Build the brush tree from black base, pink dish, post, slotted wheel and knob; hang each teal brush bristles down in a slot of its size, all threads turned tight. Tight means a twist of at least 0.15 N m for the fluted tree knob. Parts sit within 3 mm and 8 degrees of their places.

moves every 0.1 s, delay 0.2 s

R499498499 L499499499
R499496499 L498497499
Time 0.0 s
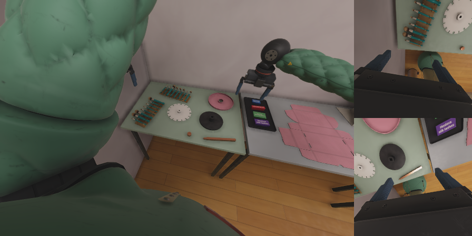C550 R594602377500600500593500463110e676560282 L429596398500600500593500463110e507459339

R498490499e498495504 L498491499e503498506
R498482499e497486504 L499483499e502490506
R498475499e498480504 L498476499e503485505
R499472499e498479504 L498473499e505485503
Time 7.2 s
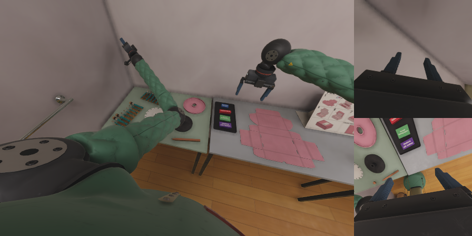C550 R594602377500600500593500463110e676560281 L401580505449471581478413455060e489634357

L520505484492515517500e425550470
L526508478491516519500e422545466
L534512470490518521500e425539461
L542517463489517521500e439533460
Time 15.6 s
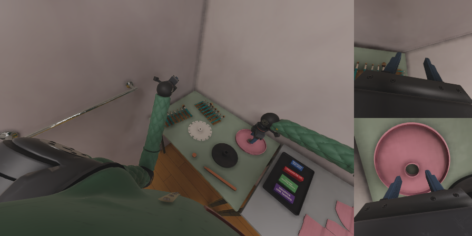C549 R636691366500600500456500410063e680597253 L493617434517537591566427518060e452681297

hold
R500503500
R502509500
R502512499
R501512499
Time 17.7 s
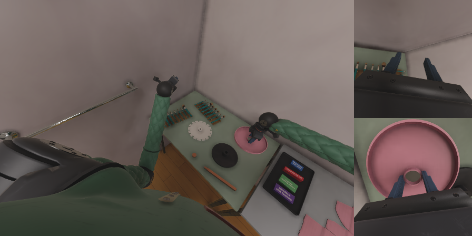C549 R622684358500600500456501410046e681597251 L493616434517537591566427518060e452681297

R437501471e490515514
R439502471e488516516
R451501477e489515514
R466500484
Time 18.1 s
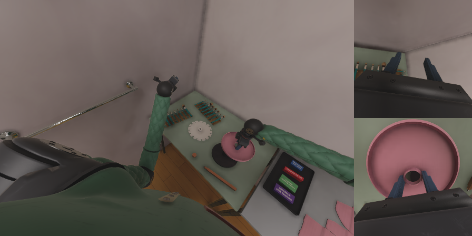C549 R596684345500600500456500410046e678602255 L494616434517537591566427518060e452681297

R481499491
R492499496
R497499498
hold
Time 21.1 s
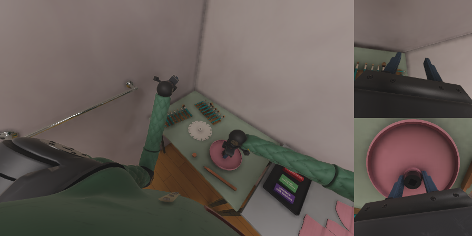C549 R583696339500600500456500410046e673611256 L494616434517537591566427518060e452681297

R499499499500500500516
hold
hold
hold
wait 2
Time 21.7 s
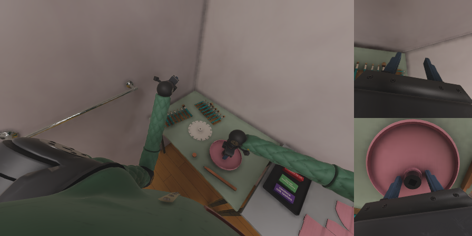C549 R583696339500600500456500410062e673611256 L494616434517537591566427518060e452681297

R499492500
R499480500
R493474495499502497500
R483474485496505493500
R474485470492508488500
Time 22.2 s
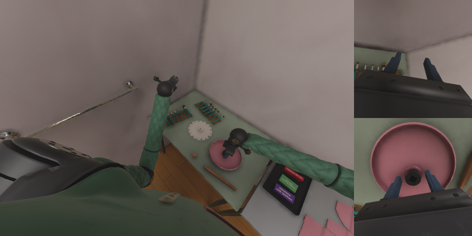C549 R582690338501600500455500411062e674609257 L494616434517537591566427518060e452681297

R471497455489511483500e479516529
R469507444487510480500e474522530
R472510441486508480500e474513538
R477511446488505483464e477500543
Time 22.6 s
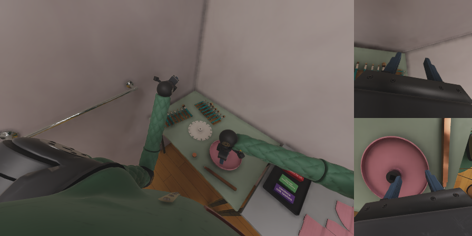C549 R570689318525595482442500419062e666615267 L494617434517537591566427518060e453681297

R484509461491502487500e482492540
R490507475493501492500e486492529
R496504488e492492518
Re498492510
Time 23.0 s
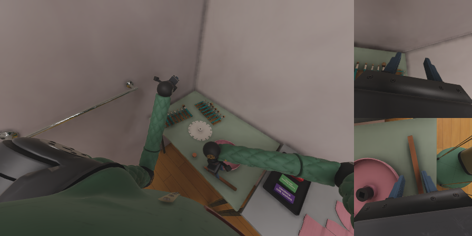C549 R565692303540587470439500421026e659614282 L494617434517537591566427518060e453681297

hold
hold
R499499499
hold
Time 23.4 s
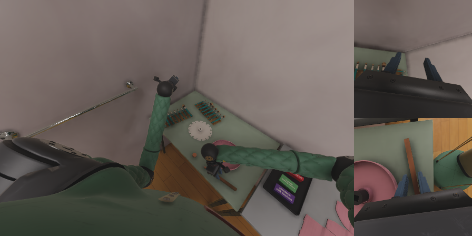C549 R564693303539587470439500421026e658612285 L494616434517537591566427518060e453681297

R499499500500500499500
hold
R500502499e499496504
R501505498e500492507
R502507497e501491507
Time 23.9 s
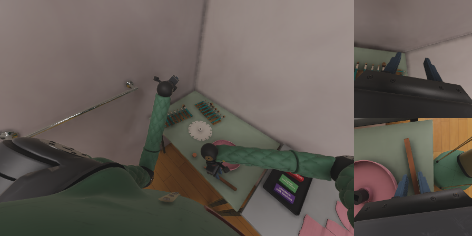C549 R565694303540586470439500421026e658612285 L494617434517537591566427518060e453681297

R504509495e502493504
R505509494e503496499
R505508495e503499497
R504505496
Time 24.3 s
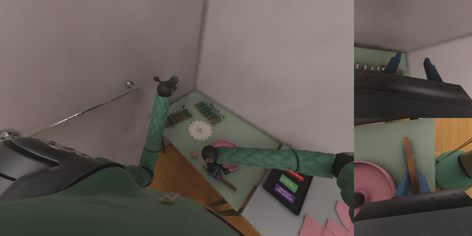C549 R566697301540586470439500421026e659609287 L494617434517537591566427518060e453681297

R502503497500500500474
R501501498
R500500499
hold
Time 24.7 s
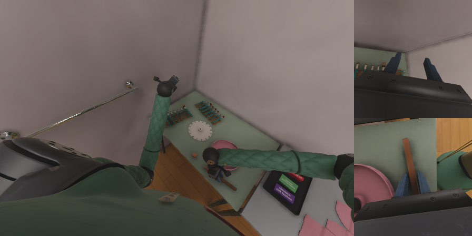C549 R568699300540586470439500421015e659609286 L494616434517537591566427518060e453681297

R499497500
R499486500
R500473500501499502500
R501462504506493509500
R502456509511486517500
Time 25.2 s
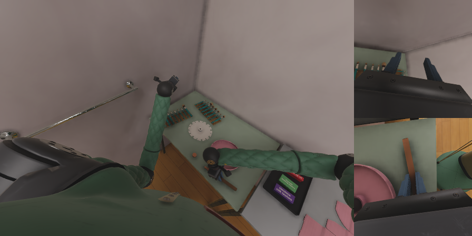C549 R568694300539587470440500420014e661607285 L494617434517537591566427518060e453681297

R505458514513482522500
R506466517512481524500
R507472520511481526500e536464447
R508476522509480527500e533467443
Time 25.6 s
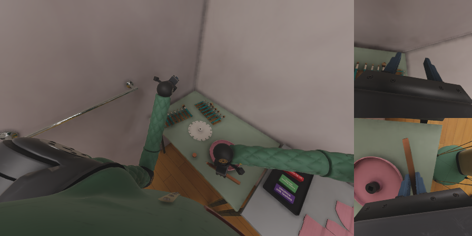C549 R570677306515599493461499408014e676591271 L494616434517537591566427517060e453681297

R509480523507480528500e526471446
R509484524505480529500
R509487525503482528500
R510490526501482527500
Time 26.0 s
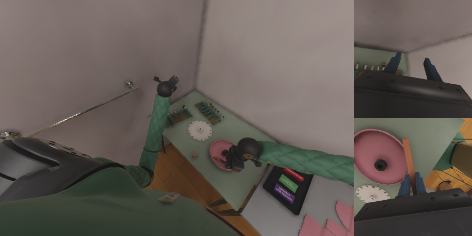C549 R573670315480598502486499401014e687579249 L494616435517537591566427517060e452681298

R510493526499482527500
R510495526497482527500
R511495527496483526500
R511495528494482526500
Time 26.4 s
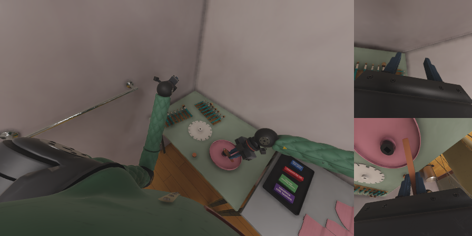C549 R577666326444582491514499401014e688579244 L494617435517537591566427518060e452681298

R509496524494483523500
R505498521497488518500
R502499511498493512500
R500499504
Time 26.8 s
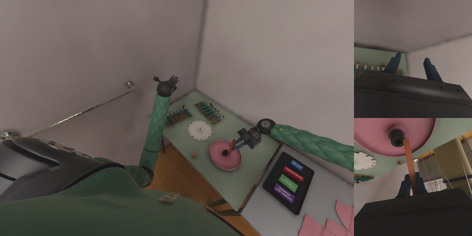C549 R582665337423554466540499408014e683589253 L493617434517537591566427518060e452681297

R499498499500499501500
hold
hold
hold
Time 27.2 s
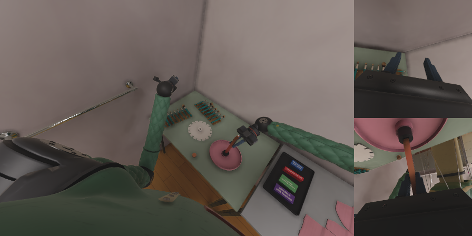C549 R582665338421550463542500409014e682591255 L493616434517537591566427518060e452681297

hold
R499500499500499499500
R498501498501499499500
R498502498
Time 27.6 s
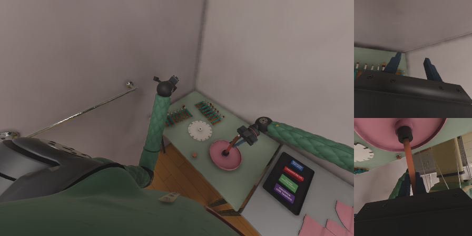C549 R583665338422550463543500410014e682591255 L493617434517537591566427518060e452681297

R499504499
R499505499
R499504499
R499504499
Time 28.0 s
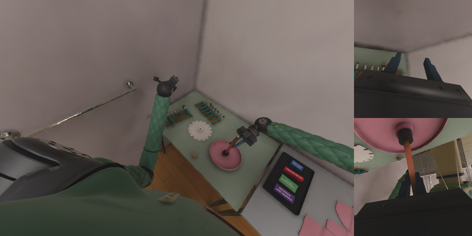C549 R582667338422551463543501410014e681592255 L493616434517537591566427518060e452681297

R499504499
R498504499
R498504499
R499505499e497502507
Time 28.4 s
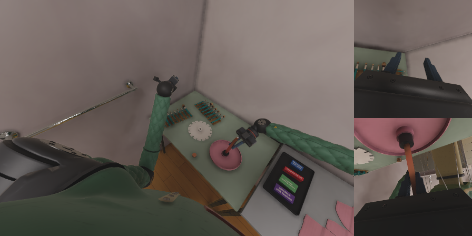C549 R583669338422551463543501410014e681593255 L493616434517537591566427518060e452681297

R499505499
R498504499
R498504499
R499504499
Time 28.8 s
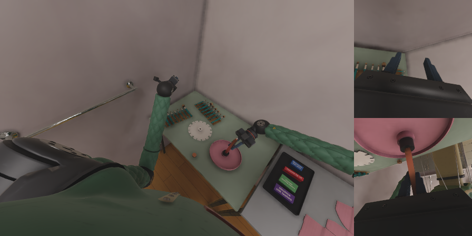C549 R582672338422551463543501410014e680594256 L493617434517537591566427518060e452681297

R499504499
R499505499
R499498499500500500500
R498498499
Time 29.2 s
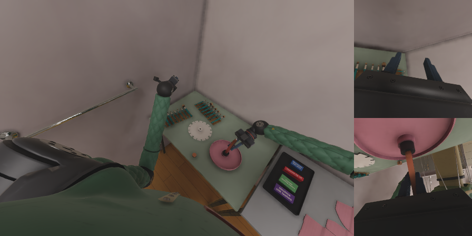C549 R583673339422550463543501410014e680595257 L494616434517537591566427518060e452681297

hold
hold
hold
hold
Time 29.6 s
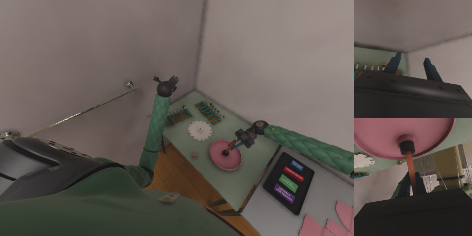C549 R583673338422550463543501410014e680594256 L494617434517537591566427518060e452681297

R498493499
R498488499
R498484499
R498484499
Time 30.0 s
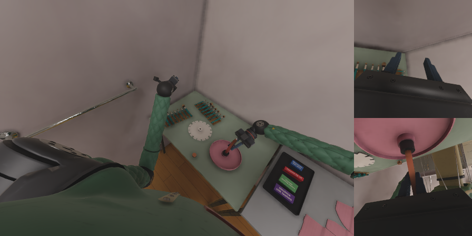C549 R582671338422551463543501410014e680594256 L493616434517537591566427518060e452681297

R498484499
R498486499
R498490499
hold
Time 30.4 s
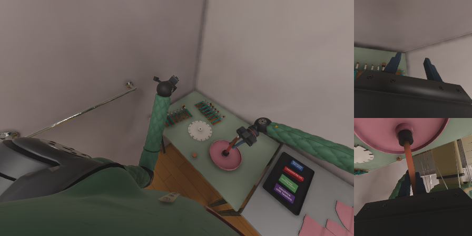C549 R582665338422551463543501410014e682591255 L493616434517537591566427518060e452681297

hold
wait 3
R500499499
R501500500500501499500
R500502500
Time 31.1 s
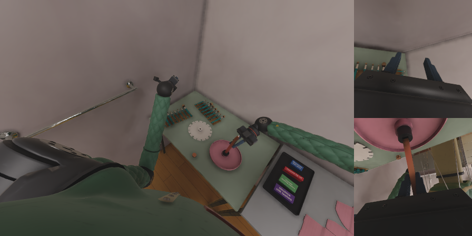C549 R582665338422550463543501410014e682591255 L493616434517537591566427518060e452681297

R499504499
R499505499
R499504499
R499504499
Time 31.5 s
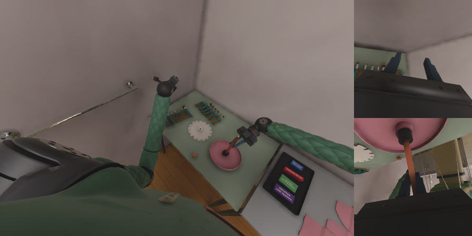C549 R583667338422551464542501409014e682592254 L493616434517537591566427518060e452681297

R499505499
R499505499e497502508
R499504499
R499503499
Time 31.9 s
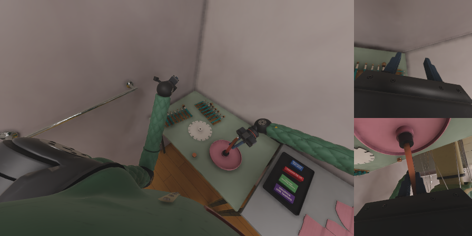C549 R583669338422551464542501409014e681593255 L494616434517537591566427518060e452681297

R499504499
R499504499
R499504499
R499504499
